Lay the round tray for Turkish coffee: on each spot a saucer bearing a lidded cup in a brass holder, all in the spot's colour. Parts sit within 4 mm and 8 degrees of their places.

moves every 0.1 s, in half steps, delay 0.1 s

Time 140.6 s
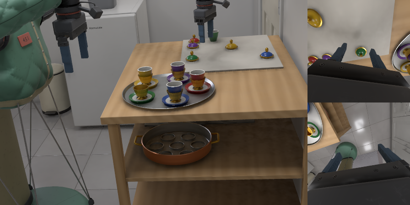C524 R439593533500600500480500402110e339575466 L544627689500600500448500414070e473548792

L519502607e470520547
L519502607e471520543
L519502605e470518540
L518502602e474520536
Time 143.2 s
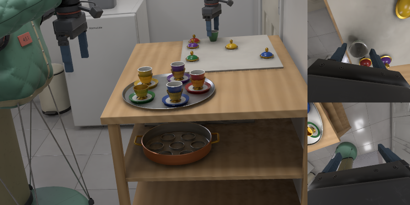C524 R439592534500600500480500402110e339575466 L557640753500600500449500414070e452562821

L499498502500500500460
L499498502500500500460
L497498500500500500460
L497496500500500500460
L497496500500500500490
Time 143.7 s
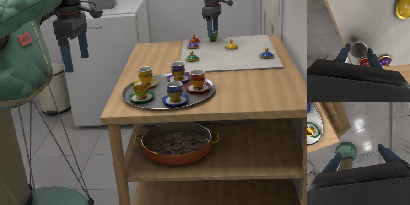C524 R439592534500600500480500402110e339575466 L557640753500600500448500414053e452562821

L497496500500500500490
L498494499500500500490
L497478497
L493456492e508486491
L484436475e506476489
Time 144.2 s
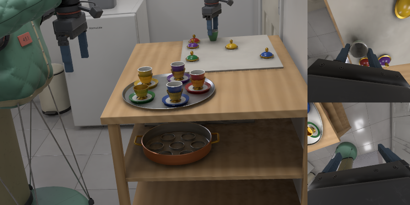C524 R440592534500600500480500402110e339575466 L557638753500600500448500414053e452561821

L475430452e510472485
L464444427e516476480
L455462410e523480475
L451480404e525480472
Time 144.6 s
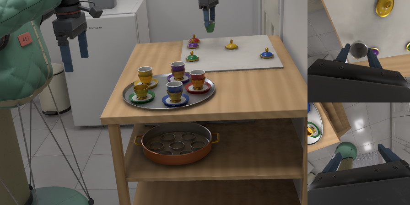C524 R439592533500600500480500402110e339575466 L551625740500600500449500414053e453555818

L451488404e527480470
L451492404e532486467
L450494403e536486462
L450494406e535484459
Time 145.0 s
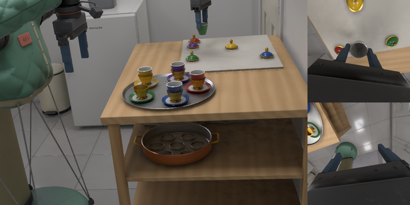C524 R439592533500600500480500402110e339575466 L540623719500600501449501414053e458551813

L448492402e539480452
L449492400e540482450
L451492404e541486449
L450494403e543480440
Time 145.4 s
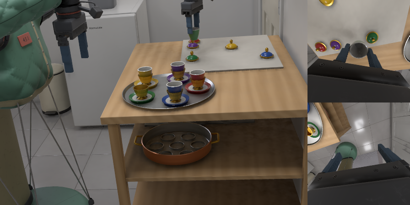C524 R439593533500600500480500402110e339575466 L530622700500600501449501414053e463547806

L451494407e542480439
L451492407e541482436
L450492406e542484431
L450492403e543482424
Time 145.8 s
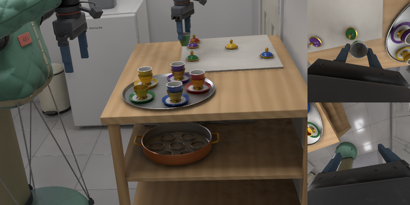C524 R439593533500600500480500402110e339575466 L519621679500600501449501414053e470542793

L451494404e540482424
L450492403e539484419
L451492404e538486415
L451492404e536486411
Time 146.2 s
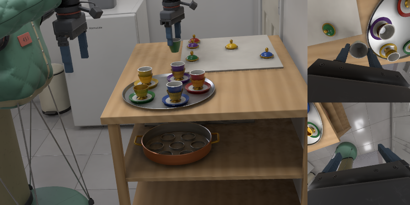C524 R439593533500600500480500402110e340575466 L508620657500600501449500414053e478537777

L450492406e533486408
L450492403e532488403
L451494404e529490403
L451492407e524492404
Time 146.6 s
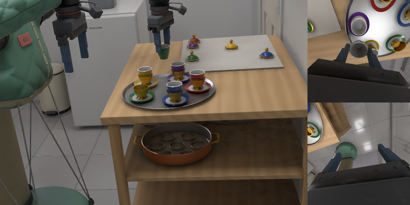C524 R439592533500600500480500402110e340575466 L497619635500600501449501414053e484532757

L450492406e520494401
L448494405e517496396
L451498407e514498396
L455512412e515508399
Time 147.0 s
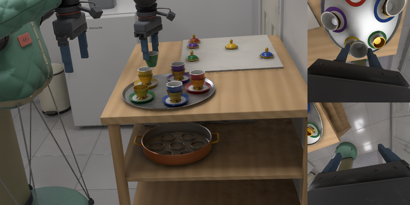C524 R439593533500600500480500402110e340575466 L486618614500600501449501414053e487529736

L459526423e514518406
L472536452
L484536475
L495520493
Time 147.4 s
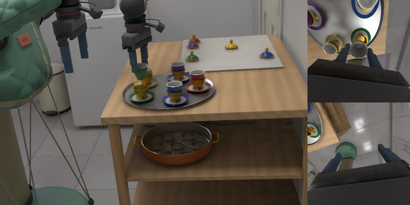C524 R439593533500600500480500402110e340575466 L477625597500600501448501414053e489532717

hold
hold
hold
L499512502
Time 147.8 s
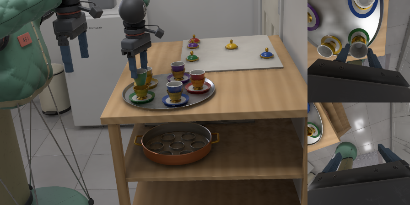C524 R439592533500600500480500402110e340575466 L476627597500600500449500414053e489532717

L499526502
L497534503
L499530504498500499500e507520485
L499522504
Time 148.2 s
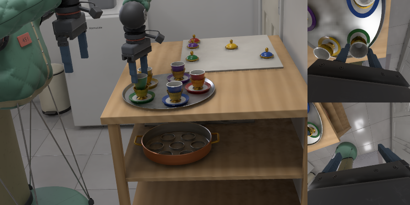C524 R439593533500600500480500402110e340575466 L476632597500600500448500414053e490535715

L497514503
hold
hold
L499498502
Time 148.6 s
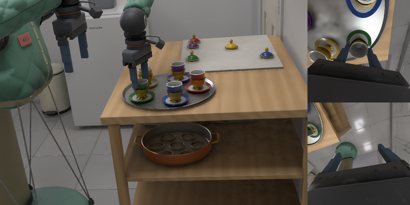C524 R439592533500600500480500402110e340575466 L476636597500600500449500414053e491536715

hold
L499498502500500500517
hold
hold
hold
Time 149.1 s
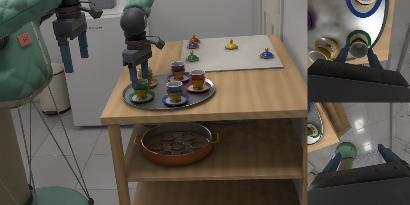C524 R439593533500600500480500402110e340575466 L476636597500600500449500414065e491537715

L497494503
L497476503
L501456506
L508440519e492480519
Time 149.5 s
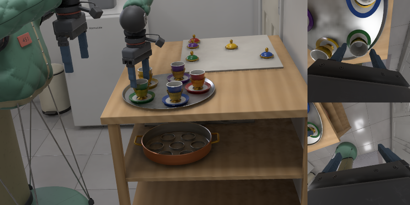C524 R439593533500600500480500402110e340575466 L476633597500600500449500414070e491536715

L517434539e490476538
L531452566e494490565
L544482589e498508583
L551500600e498518588
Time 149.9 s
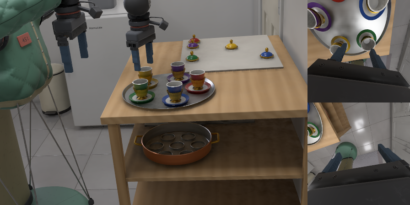C524 R439592533500600500480500402110e340575466 L482622607500600500449500414070e488530726

L550506597e496522584
L549510596e493522582
L549510598e489524584
L549508598e486524581
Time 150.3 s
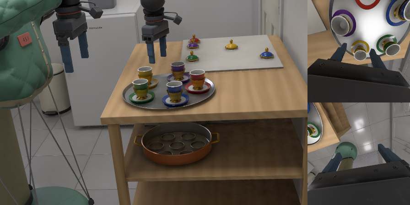C524 R439593533500600500480500402110e340575466 L494624628500600500448500414070e487533747

L548510597e484526577
L548508597e482526573
L551508600e480526573
L551510600e478526569
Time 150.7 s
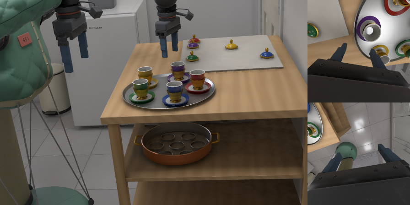C524 R439592533500600500480500402110e340575466 L506627649500600500448500414070e482538767

L548510597e477526564
L547508594e477526561
L550510597e475528560
L549512596e476526552
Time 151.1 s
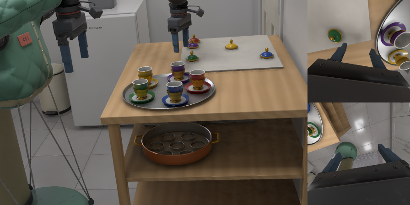C524 R439592533500600500480500402110e340575466 L517629670500600500448500414070e476543784

L541514587e479522542
L531518566
L522518543
L511510522
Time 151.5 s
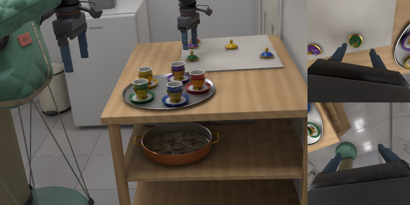C524 R439592533500600500480500402110e339575466 L527634687500600500449500414070e470549797

hold
hold
L496498502
hold
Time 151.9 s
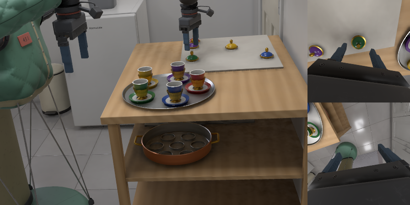C524 R439593533500600500480500402110e339575466 L527634688500600500449500414070e470549797

hold
hold
L499500504
hold
hold
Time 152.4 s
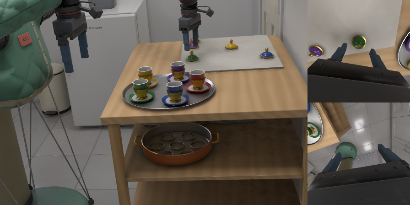C524 R439593533500600500480500402110e339575466 L527635688500600500449500414070e470549797

hold
L499512502500500500464
L499528502
L499532502
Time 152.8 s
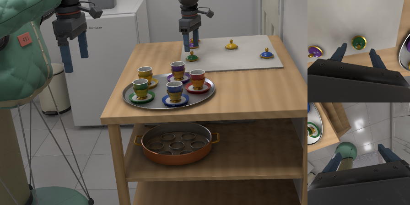C524 R439592533500600500480500402110e339575466 L527637688500600500449500414070e470550797

L499524502
L497512503
L496502502
hold
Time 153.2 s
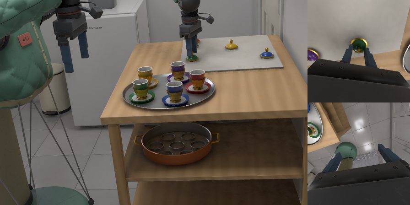C524 R439593533500600500480500402110e339575466 L527642688500600500449500414034e471552797

hold
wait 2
L499498502500500500466
hold
hold
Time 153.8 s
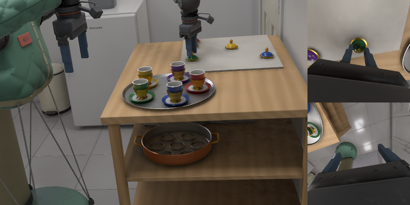C524 R439593533500600500480500402110e339575466 L527642688500600500449500414023e471552797

hold
hold
hold
L499486502e505494491
L497468500e502486491
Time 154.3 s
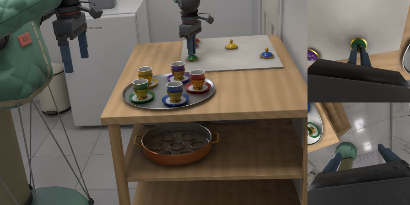C524 R439593533500600500480500402110e339575466 L527642688500600500449500414012e471552797

L490448487e503478487
L479432465e509470476
L467432442e517468463
L458448425e526470449
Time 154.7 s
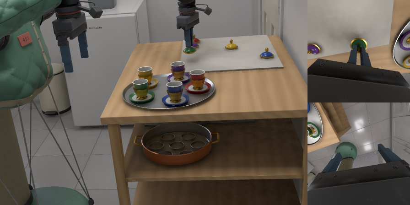C524 R439592533500600500480500402110e339575466 L524630683500600500449500414012e471547795

L452466413e533472434
L450478409e536478426
L449484407e536484426
L447486409e534484422
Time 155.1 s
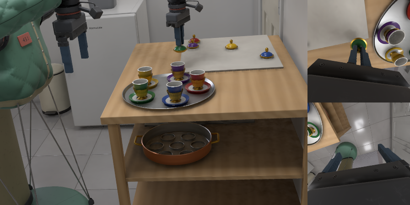C524 R439593533500600500480500402110e339575466 L513623663500600501449501414012e476540782

L447488409e534484417
L447486406e533484414
L447486406e531486410
L446488405e528488407
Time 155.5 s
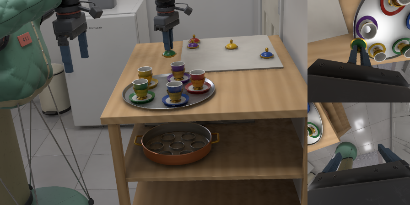C524 R439592533500600500480500402110e340575466 L502621642500600501449501414012e482535766

L449488407e524490406
L449486407e521490404
L447486406e519490400
L449488407e516492400
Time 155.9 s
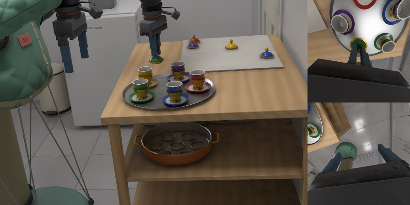C524 R439593533500600500480500402110e340575466 L490619621500600501449501414012e486530746

L449492407e513496398
L450500412e510504401
L460510429e509510415
L474522456
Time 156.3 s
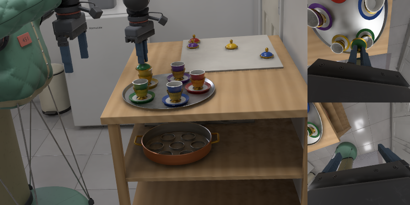C524 R439593533500600500480500402110e340575466 L479619601500600501448501414012e487528725

L487520482
L494508498
hold
hold
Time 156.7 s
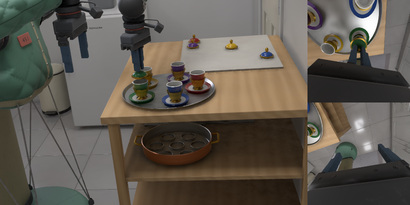C524 R440593533500600500480500402110e340574466 L477622597500600500449500414012e488529718

L497498500
hold
L499500502
L500510503
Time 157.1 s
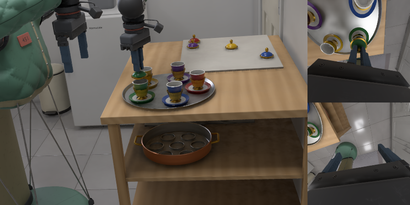C524 R439593533500600500480500402110e340575466 L476622597500600500448500414012e488529717

L499520502
L499522502
L499516502
hold
